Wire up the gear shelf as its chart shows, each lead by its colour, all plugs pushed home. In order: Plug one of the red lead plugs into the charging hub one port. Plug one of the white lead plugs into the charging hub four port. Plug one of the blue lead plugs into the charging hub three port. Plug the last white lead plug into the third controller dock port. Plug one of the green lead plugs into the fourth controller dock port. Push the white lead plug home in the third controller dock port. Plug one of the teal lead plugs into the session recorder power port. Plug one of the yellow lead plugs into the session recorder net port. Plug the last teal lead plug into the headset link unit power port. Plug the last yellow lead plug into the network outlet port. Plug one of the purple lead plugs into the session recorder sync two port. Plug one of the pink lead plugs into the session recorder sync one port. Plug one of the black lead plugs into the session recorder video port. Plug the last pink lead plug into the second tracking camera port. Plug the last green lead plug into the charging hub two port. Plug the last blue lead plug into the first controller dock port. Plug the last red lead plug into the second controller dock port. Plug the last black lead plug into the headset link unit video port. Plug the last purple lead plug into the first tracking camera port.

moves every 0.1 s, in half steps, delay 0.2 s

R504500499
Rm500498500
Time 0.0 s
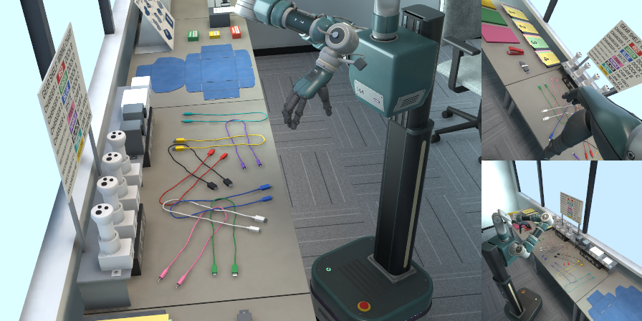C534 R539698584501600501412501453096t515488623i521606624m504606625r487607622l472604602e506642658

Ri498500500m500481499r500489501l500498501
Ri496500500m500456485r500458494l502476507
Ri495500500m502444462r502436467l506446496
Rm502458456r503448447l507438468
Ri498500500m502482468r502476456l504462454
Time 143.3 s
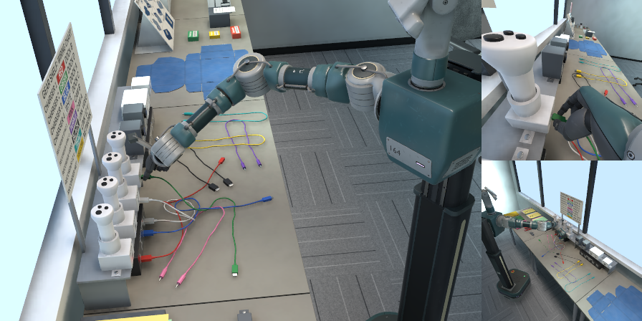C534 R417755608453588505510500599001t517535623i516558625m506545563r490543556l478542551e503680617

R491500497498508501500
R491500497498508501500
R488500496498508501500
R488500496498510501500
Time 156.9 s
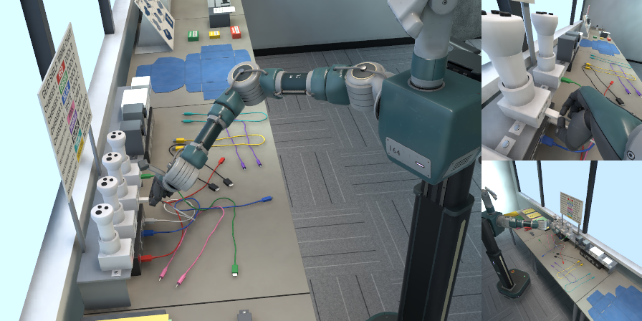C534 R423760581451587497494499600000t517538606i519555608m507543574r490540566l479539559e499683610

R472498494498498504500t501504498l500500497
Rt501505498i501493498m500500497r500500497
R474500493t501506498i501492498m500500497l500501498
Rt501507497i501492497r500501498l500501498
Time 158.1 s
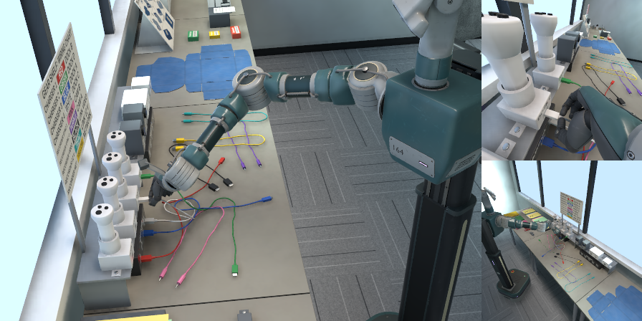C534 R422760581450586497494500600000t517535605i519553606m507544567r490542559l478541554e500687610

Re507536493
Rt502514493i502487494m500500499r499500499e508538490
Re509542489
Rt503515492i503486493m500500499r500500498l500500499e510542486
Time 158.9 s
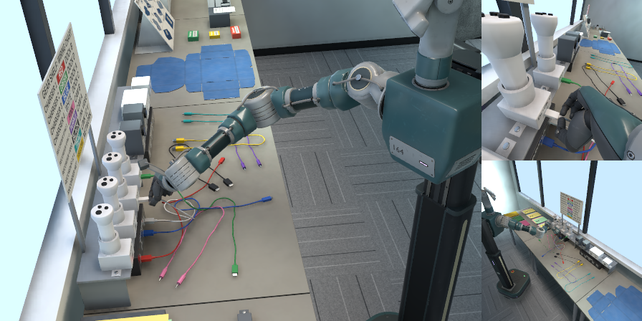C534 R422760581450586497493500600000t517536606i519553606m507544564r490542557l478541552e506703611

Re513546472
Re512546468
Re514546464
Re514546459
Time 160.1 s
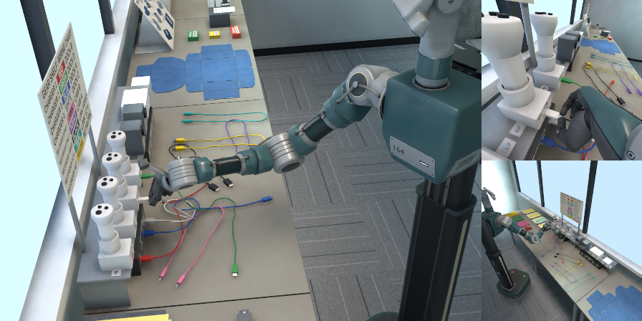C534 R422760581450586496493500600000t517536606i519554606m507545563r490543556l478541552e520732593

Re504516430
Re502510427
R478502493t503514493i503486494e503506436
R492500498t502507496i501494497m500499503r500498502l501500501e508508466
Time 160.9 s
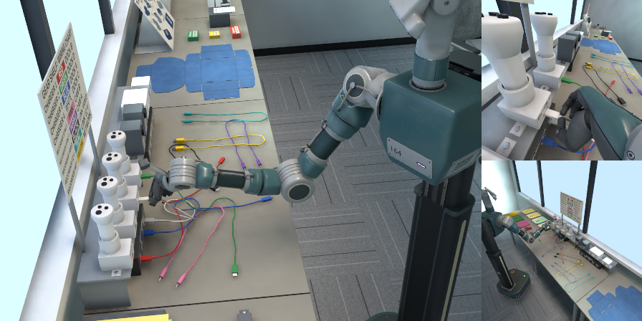C534 R422760581449586496493501600000t517536605i519555605m506544566r490542558l479541553e527741573

R543466510t500496500i500504500m500501503r500500502l500500502
R563468530500502500500t500500499i500499500r500500502
R575482548t500502499m500500501
R577500562501504497500r500500502e559522545
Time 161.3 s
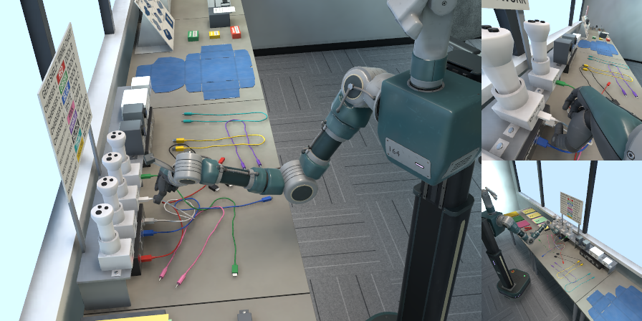C534 R428755583450586497493500600016t517525607i517569607m506544574r490541563l479539559e530743574

R573514569
R572520572501504497500r500499501
R572520568r500499501
R566516559502502499500e560510537
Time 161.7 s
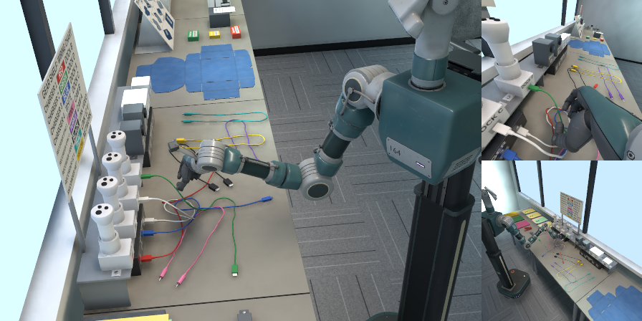C534 R444756597451587498496500600014t517526606i517567608m506543574r490541565l478539559e543748583

R556514552502502499500e554506534
R546512544501502497500e544502526
R537508533e534500518
R521502517
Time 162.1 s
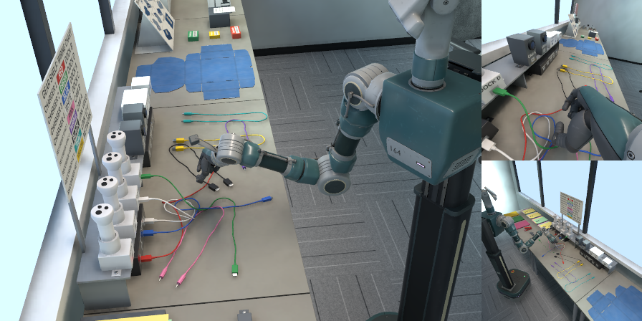C534 R457760609451587499497500600013t517527606i517567608m506543574r490540566l479539559e557750590

R508500504
hold
hold
hold
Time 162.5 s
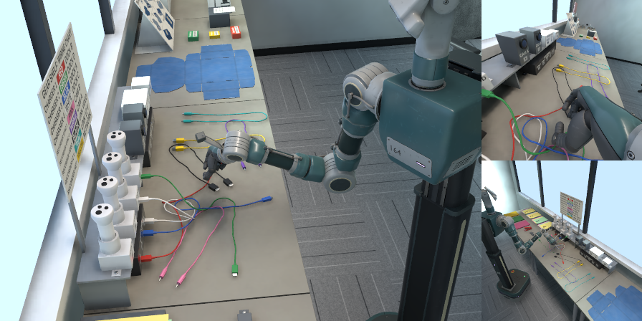C534 R461761613452588499497500600013t517527606i517567608m506543574r490540566l479539559e562750592

hold
B499498500
B496493500
B491486500
B487479500
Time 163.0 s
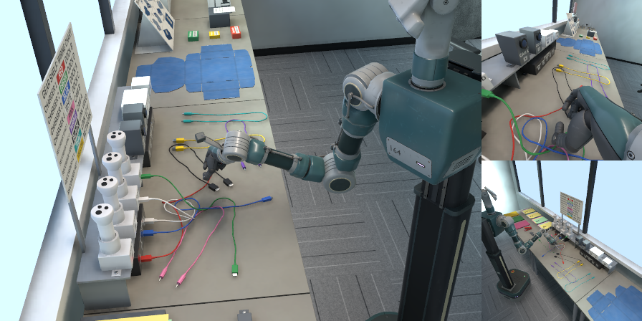C534 R460761613452588499497500600014t517527606i517567608m506543574r490540566l479539559e562750593

B483472499
B480467499
B477462499
B475458500
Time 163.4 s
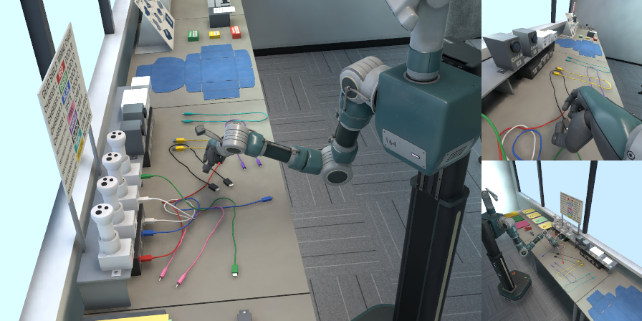C534 R460761625452588499498500600014t517527606i517567608m506543574r490540566l479539559e561750602

B473455500
B471452499
B469449499
B468448499
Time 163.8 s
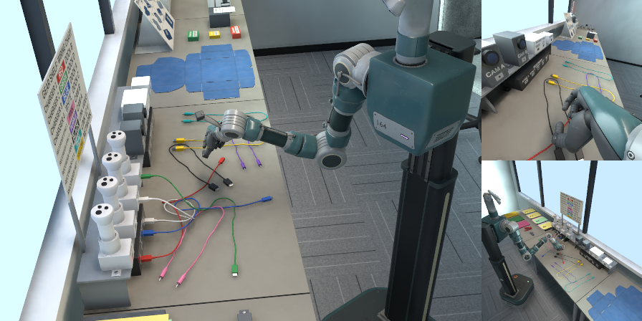C534 R459761647452588499498500600014t517527606i517567608m506543574r490540566l479539559e560750623

B468447499
R503498498 B468448499
B469449500
B470451500
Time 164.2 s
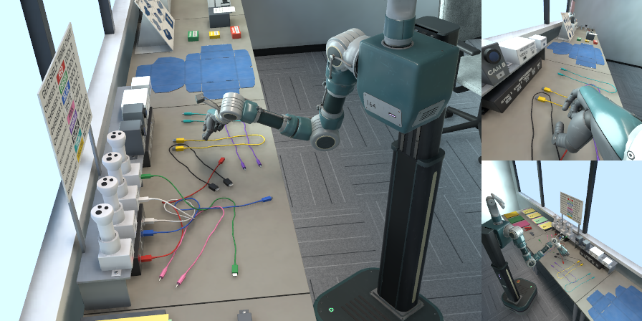C534 R458761674452588499498500600014t517527606i517567608m506543574r490540566l479539559e559750649

B472454499
B474457499
B477462499
B480466500
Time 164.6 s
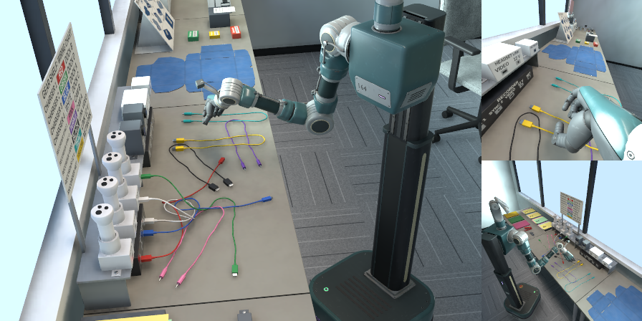C534 R457761698452588499498500600014t517527606i517567608m506543574r490540566l479539559e558750674

B483472500
B487478500
B490484500
B494491500
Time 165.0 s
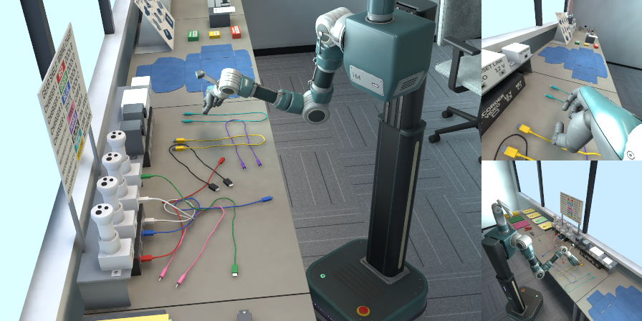C534 R456761714452588499498500600014t517527606i517567608m506543574r490540566l479539559e557750691

hold
hold
hold
hold
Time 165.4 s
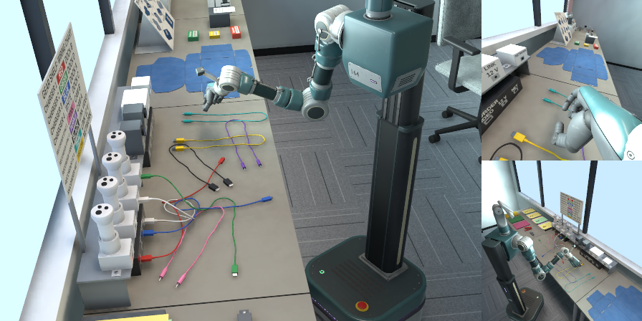C534 R456760718452588499498500600014t517527606i517567608m506543574r490540566l479539559e557750697

hold
hold
hold
hold
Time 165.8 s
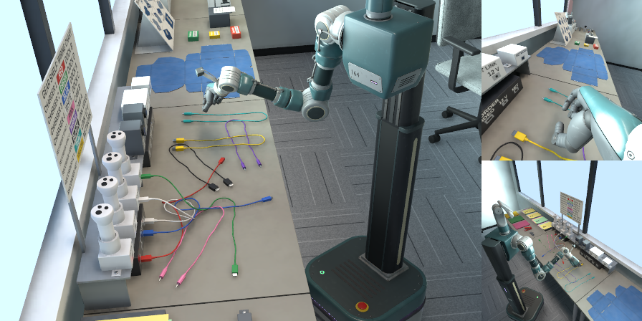C534 R456761718452588499498500600014t517527606i517567608m506543574r490540566l479539559e557750697

R486516526500502500500
R467536555499504498500
R451552581499504496500
R441558592499504496500e448478534
R447562583501504497500e452478532
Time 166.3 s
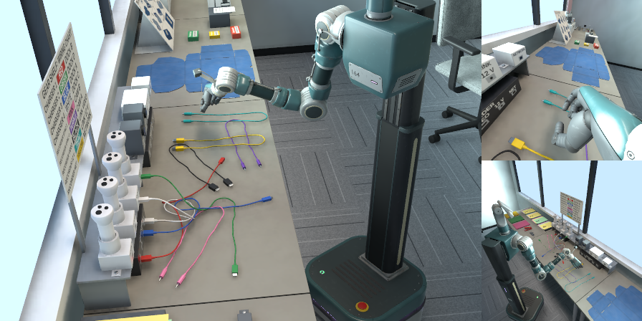C534 R452765724453588500500500600014t517527606i517567608m506543574r490540566l479539559e554750698

R461562564500504500500e463482520
R482552534
R495536511
R500520500
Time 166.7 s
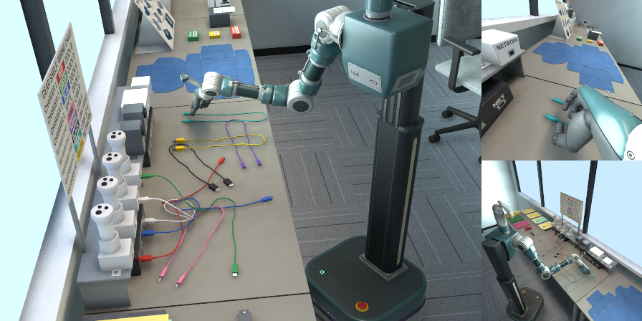C534 R441778741455589501502500600014t517527606i517567608m506543574r490540566l479539559e545746704

R502510499
hold
hold
hold
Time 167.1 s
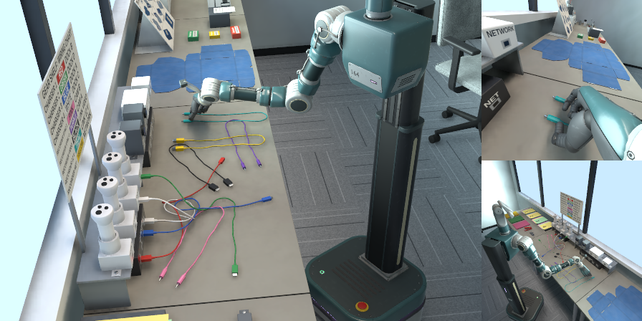C534 R440784743455589501503500600014t517527606i517567608m506543574r490540566l479539559e544745703

R498510497500502500500
R492522496
R489528495
R492528498
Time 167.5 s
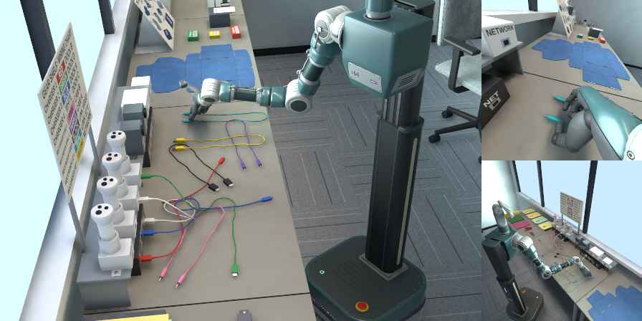C534 R440785742455589501503500600014t517527606i517567608m506543574r490540566l479539559e543745703

R496522501
R497516499
hold
hold
